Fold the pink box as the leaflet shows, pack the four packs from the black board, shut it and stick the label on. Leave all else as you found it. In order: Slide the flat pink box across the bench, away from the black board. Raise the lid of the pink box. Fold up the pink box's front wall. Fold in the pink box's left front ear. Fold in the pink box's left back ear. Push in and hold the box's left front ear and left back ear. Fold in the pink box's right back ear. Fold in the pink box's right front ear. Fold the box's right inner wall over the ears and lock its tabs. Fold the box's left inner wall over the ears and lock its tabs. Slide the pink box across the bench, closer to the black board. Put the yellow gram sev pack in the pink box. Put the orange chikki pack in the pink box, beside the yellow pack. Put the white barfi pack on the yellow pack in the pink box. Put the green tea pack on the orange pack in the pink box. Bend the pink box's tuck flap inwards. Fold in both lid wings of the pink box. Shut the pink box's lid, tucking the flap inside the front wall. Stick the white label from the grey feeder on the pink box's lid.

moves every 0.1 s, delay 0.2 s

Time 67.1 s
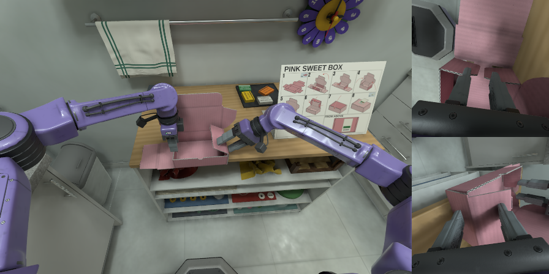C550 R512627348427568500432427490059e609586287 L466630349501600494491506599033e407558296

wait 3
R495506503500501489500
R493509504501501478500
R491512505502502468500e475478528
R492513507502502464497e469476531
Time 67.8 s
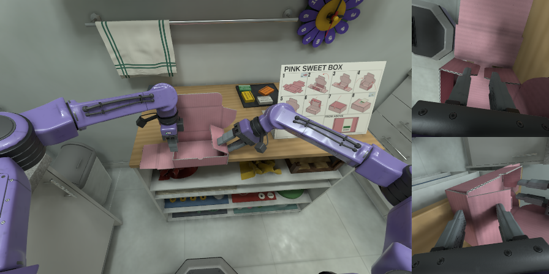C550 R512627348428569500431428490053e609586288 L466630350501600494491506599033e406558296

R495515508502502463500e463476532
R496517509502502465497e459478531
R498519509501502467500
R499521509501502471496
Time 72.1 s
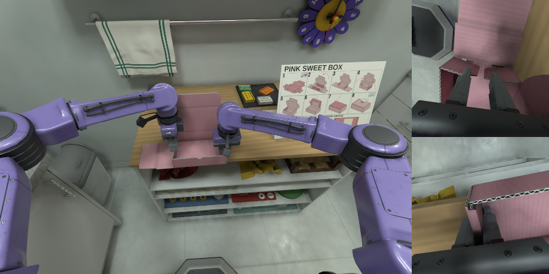C550 R514643351499600506400500491014e585574306 L466630350501600494491506599033e407559296

hold
R501512502499500500505 L496503499499497499500
L493492497498494498492
L488485493497487494500
L483482490495480490479
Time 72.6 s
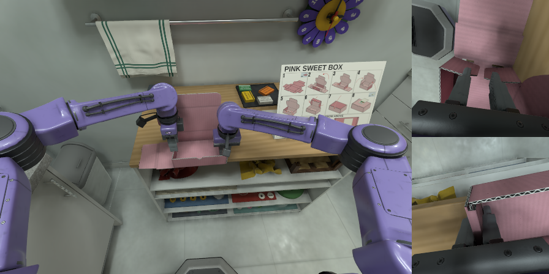C550 R514643351499600506400499491013e585574306 L465630350502600494490506599034e407558296

L478485486494470486500e457497475
Re498507500 L473493483492463483487e449505468
L470500482491458480500
L467505482491456479500
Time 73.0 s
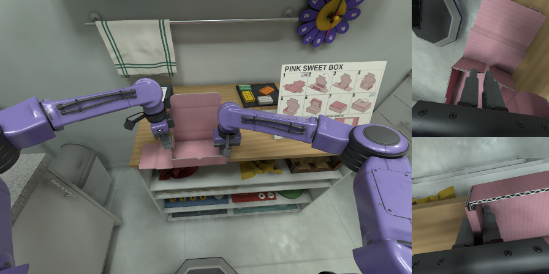C550 R514643351499600506400499491013e585574305 L460625345514599491469513594000e399556291

L464510483491456479500
L461515484491456479500
L458520485491456479500
L456524486491456479500
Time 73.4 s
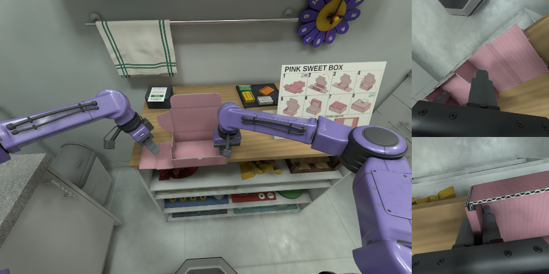C550 R514644351499600506400499491013e586575305 L450626339539592496435531570000e382559278

L456526488492457479500
L457528489492459480500
L463532492493465483500
L469535495494472487500
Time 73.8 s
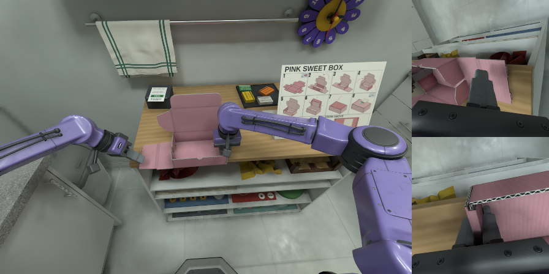C550 R514644351499600506400499491013e586575305 L437633334557581511420552531000e369566259

L479541499496481491500
L486543503
L493534504499495498500
L497521503
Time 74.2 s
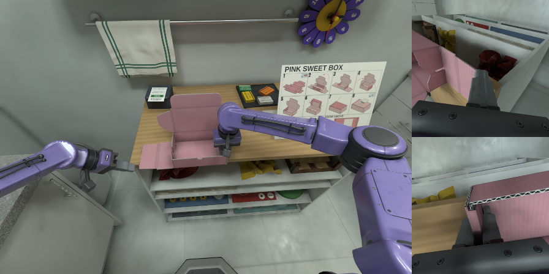C550 R514644351499600506400499491013e586575305 L427643332563573525424565504000e364572246

hold
L500503502
hold
hold
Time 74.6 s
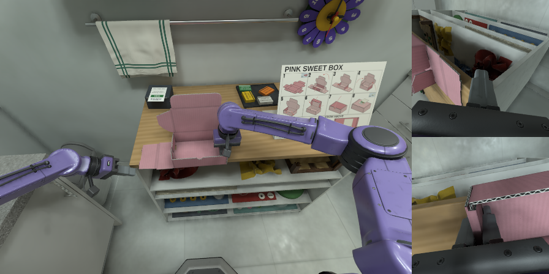C550 R514644351499600506400499491013e586575305 L426650332563572527425566501000e365573247

hold
hold
L500501503
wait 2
L511499504e502503503
L520496505500499499500
L526487506499499498500
L524477506499499496500
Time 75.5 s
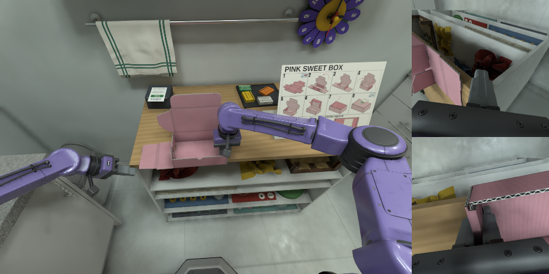C550 R514644351499600506400499491013e586575305 L426650332563573527424565502000e365573248

L520467505499500495500
L520462505500501494500
L523461505499502494500
L525463507498502494510
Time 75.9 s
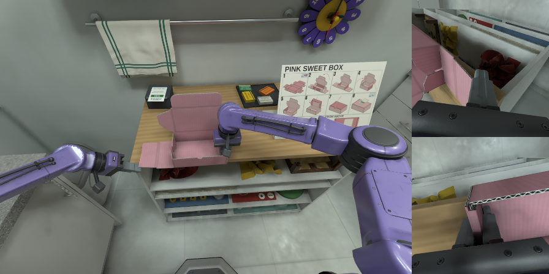C550 R514644351499600506400500491013e586575305 L432645333564571527426567500000e365572249

L528467509497502495508
L532472512496502496531
L536479515495503497500
L539486516495503498540
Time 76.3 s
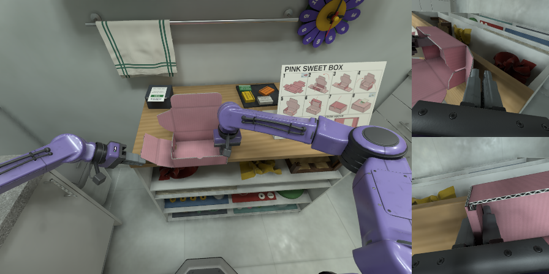C550 R514644351499600506400500491013e586575305 L440632334570567525431572501006e365570250

L541494516495502498527
L542501515495502498512e517498535
L539506514
L536508513497501499494
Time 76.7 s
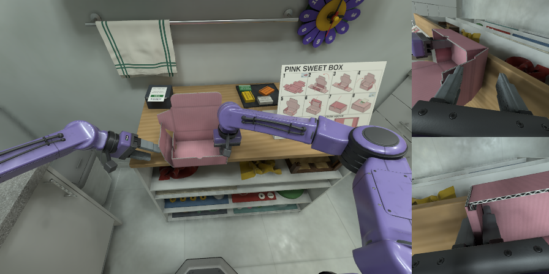C550 R514644351499600506400499491013e586575305 L452626338572566520433574500058e369567260

L531506513497501501500
L526505512497501503500
L518503510
hold
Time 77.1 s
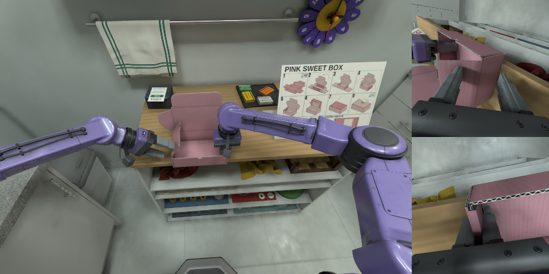C550 R514644351499600506400499492013e586575305 L462627341573566516434575498060e374567270

L504502504
L501502503500499500493
hold
hold
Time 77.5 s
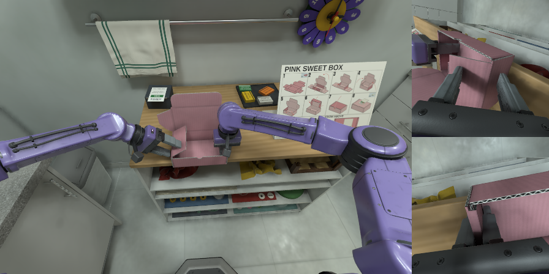C550 R514644351499600506400499492013e585575305 L467627343572568514432573497060e377565274

hold
L503505505498500511500
L504508507497500522500
L505511509496500532500
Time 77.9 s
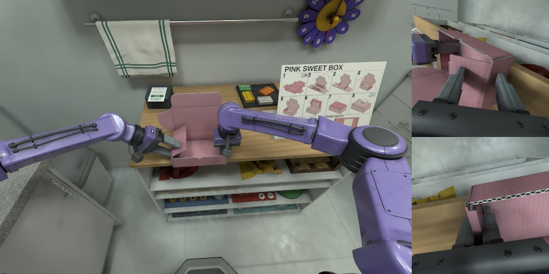C550 R514644351499600506400499492013e586575305 L468627343572568515432573497053e378565274

L504513510496500536500e549453533
L502515509496499537500e555457532
L499517509496499536495
L497518508496499533500
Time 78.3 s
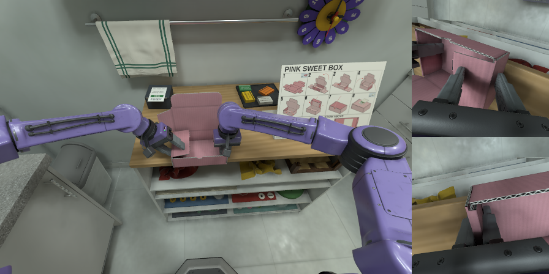C550 R514644351499600506400499492013e585575305 L469630345549587511413549494053e386555281

L497519508496499530496
L496520506497499525500
L496521505498499520500
L496521503499499514500
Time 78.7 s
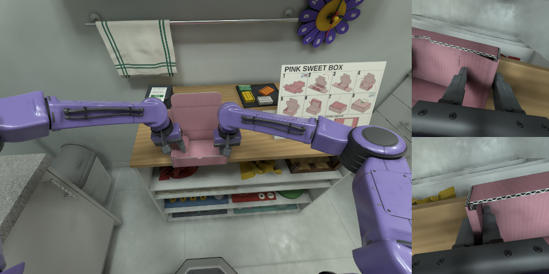C550 R514644351499600505400499492013e585575305 L468635347516599507402516492044e404545290

L496520502499500509496
L495516501e505506504
L493510501500500502488
L493504502
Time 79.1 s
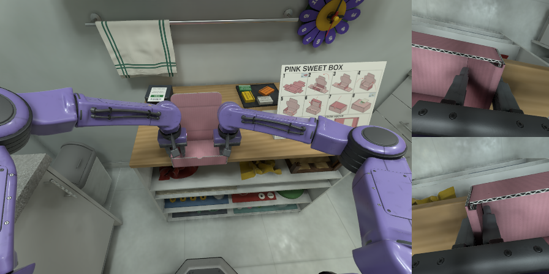C550 R514644351499600505400499492013e585575305 L467641347500600505400501491041e415543294

L493502502500500500490
L493502502
L494502502499500501490
L495502502499500502490
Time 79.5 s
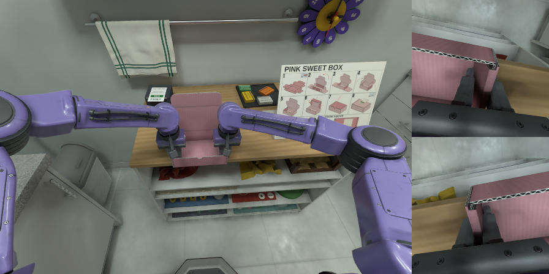C550 R514644351499600505400499492013e585575305 L466641347501600506400502491023e413545294

L497502502499500502492
hold
hold
hold
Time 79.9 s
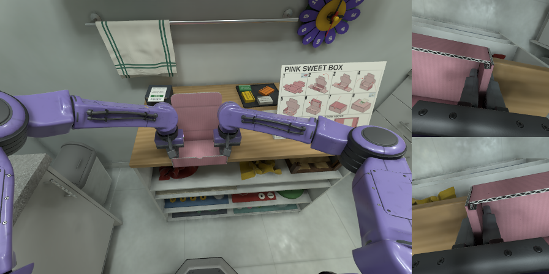C550 R514644351499600505400499492013e585575305 L464641347500600505400500491013e413544294

L499506502
L499510502500500500505
L499513502
L499516502
L499518502
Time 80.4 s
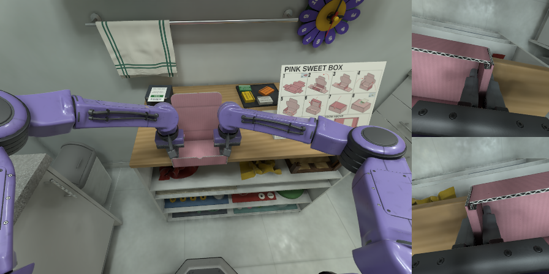C550 R514644351499600505400499492013e585575306 L464641347499600505400500491013e413544294

L499518502
hold
L499516502499499500505
L499514501
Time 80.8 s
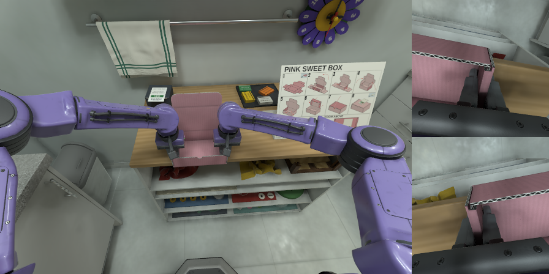C550 R514644351499600505400499492013e585575306 L464643347499600506400500492014e413545295

hold
hold
L499511501499500500505
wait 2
R500505504 L500505504
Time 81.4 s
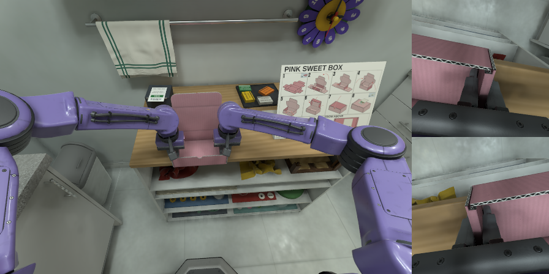C550 R514644351499600505400499492013e585575306 L464644347500600506400500491013e414545295

R500500507500500499500 L500499507
R501497513 L501496514499501500500
R501494519500501499500 L502494522e505508505
R503493524 L503493527499502500500e509511507
R503493525501502499500 L504493528e511515509
R503496520 L503496522500501500500
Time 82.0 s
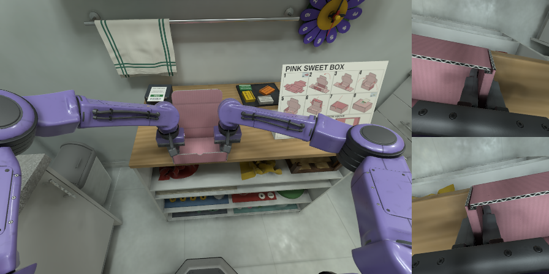C550 R515643353499600504400499492013e584574304 L465643349500600506400500492013e415545293

R501499513 L502499514
hold
hold
hold
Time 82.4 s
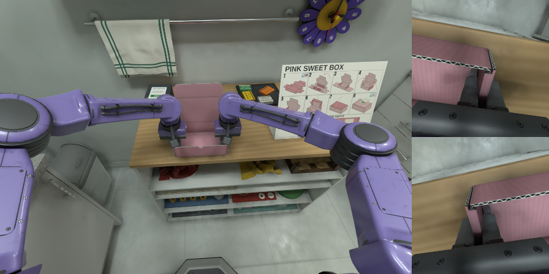C550 R515642360499600504400500494013e581574306 L465642357500600505400500494013e417550296

B501500500
B508500500
B521500500
B536500501
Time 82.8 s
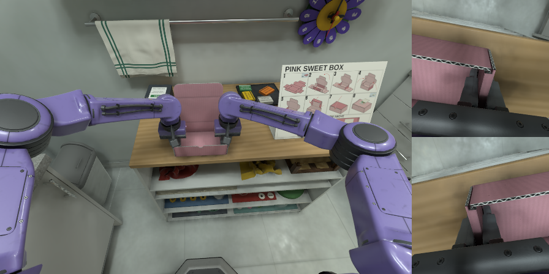C550 R515642360500600505400500494013e581574306 L465641357500600506400500494013e417550296

B549500501
B559500501
B564500500
B564500500
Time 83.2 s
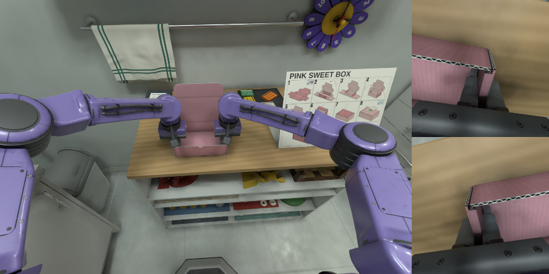C550 R515641360499600505400500494013e581574307 L465641358500600506400500494013e417550297

B559500500
B550500501
B537500501
B522500500
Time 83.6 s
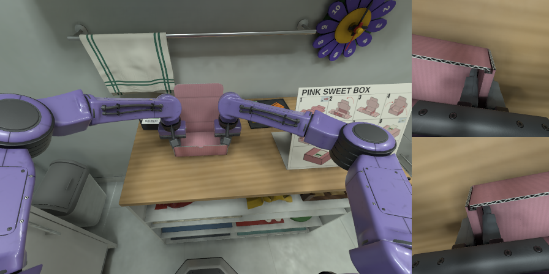C550 R515642360500600505400500494013e581574303 L465642357500600505400500493013e418550293

hold
hold
hold
hold
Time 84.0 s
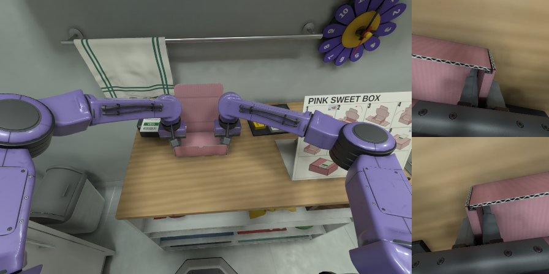C550 R515642360500600505400500494013e581574305 L466642357500600505400500493013e418550295

hold
R500503501 L501503501
R500505500 L501505500
R500507499 L501506499
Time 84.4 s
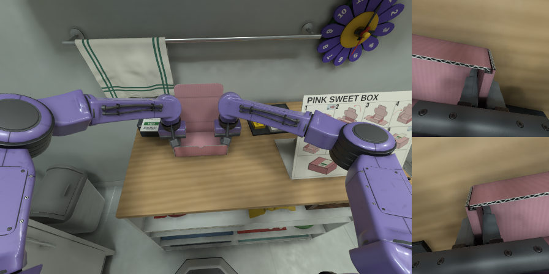C550 R515642360500600505400500494013e581574306 L465642357500600505400500493013e418550296

R500508499 L500508500
L500506500
R499504500500500500513 L500504500500500500513
hold
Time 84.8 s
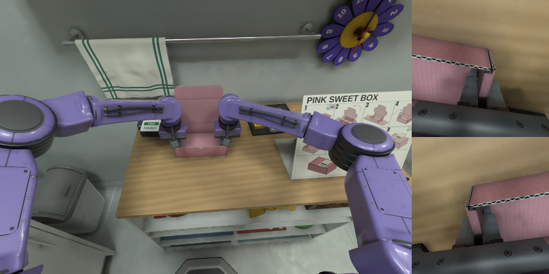C550 R515643360500600505400500494013e580575306 L466643357500600505400500493013e418551297

hold
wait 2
R500503500
hold
hold
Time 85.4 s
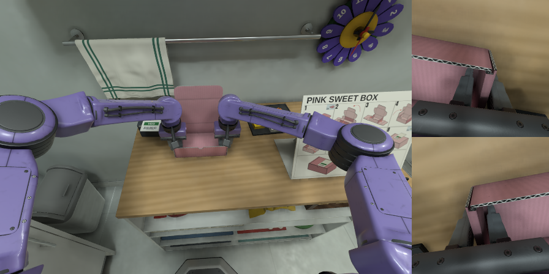C550 R515644360500600506400500494026e580575306 L466644357500600505400500493026e418551297

R499485500 L501485500
R498468500e502486500 L501467500
R499452501e503478499 L501450501499499499500e498482495
R502446501501500500514e505476498 L498443499498497498500e490478489
R510451503e508477496 L490445497495493494500
R520460507502500500529e515482493 L481449497491488490504
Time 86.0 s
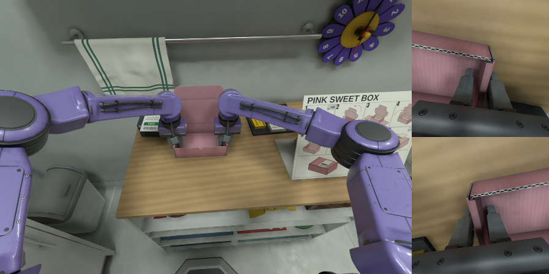C550 R515637360500600505400500494026e581571305 L466637357500600505400500493026e417547295

R533472512504500500500e523490490 L469455496486482485500
R540482514506500500500 L462459496482476481507
R534490511 L459462497479471477500
L462464500477469475500
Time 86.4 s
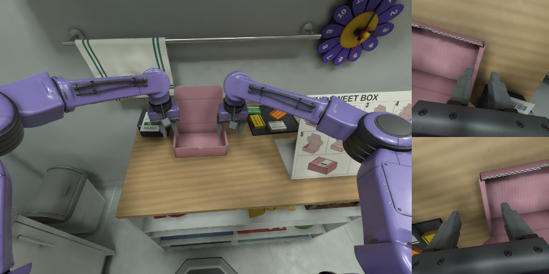C550 R520623362499600508400500494069e585565304 L462620356508600498402508483030e411542291

L472467505476468474500
L482469512476468474500
L496471519476468474500
L507472524476468474500
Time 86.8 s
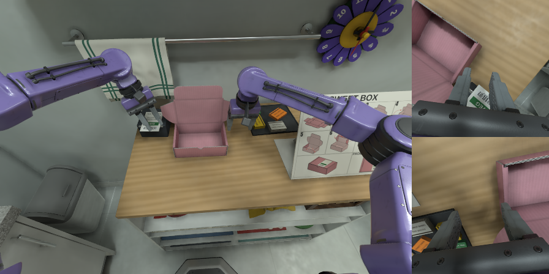C550 R528621365499599512400500494069e590565302 L450608356536592483417524450033e401545288

L514472528476467474500
L517473530476467474500
R500500500 L516473531476467473500
L515473532477467473500
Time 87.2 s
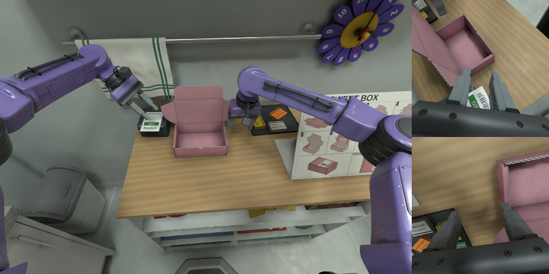C550 R528621365500599512400500494069e590565302 L450599362566572480447526419033e402552290

L514472533477467473500
R500500500 L513473532478469475500
L509480524483477481500
L505489514
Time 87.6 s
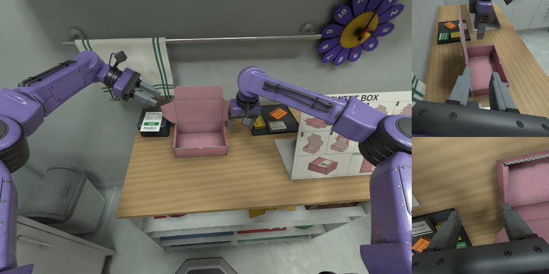C550 R528621365500599512400500494069e590565302 L455591372588546493486512402033e403558292

L502496506
hold
hold
hold
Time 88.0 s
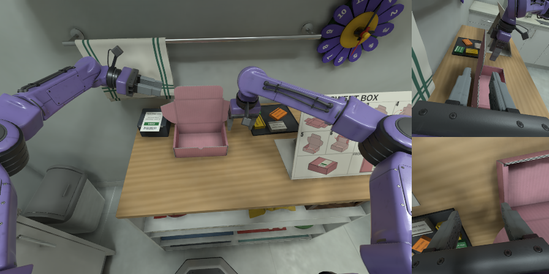C550 R528621365500599512400500494069e590565302 L457586378595531505506498400033e401559292

hold
hold
R501499498 L500499498e496502498
R501498497 L500499497
L500499497
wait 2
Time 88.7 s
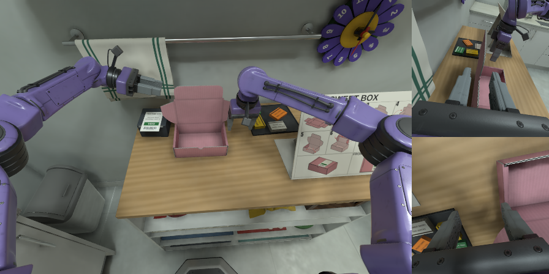C550 R528620365500599512400500494069e591565301 L457586378595531506506498400033e400559291

R501500499
hold
hold
hold
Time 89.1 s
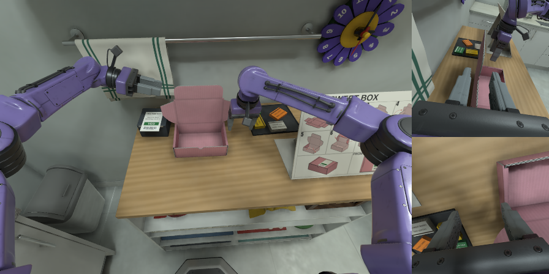C550 R528620364500599512400500494069e591564301 L457586378595531506507498400033e400559291

R501500500 L499500499 B500500502
R502500500 L498500499500499500500 B500500504
R504500499 L495500498 B500500507
R505500498500501500500 L493500498 B500500510
R507500498 L491499498500499500500 B500500512
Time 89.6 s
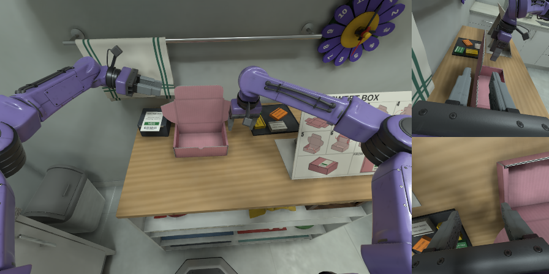C550 R529620364500599512400500494069e591564301 L457586377595531506507498400033e399559291

R509500498500502500500 L491500498500498500500 B500500514
R512500497500503500500 L492500498 B500500515
R516500496500503500500 L493500498 B500500518
R519500495500504500500 L493499498500499500500 B500500519
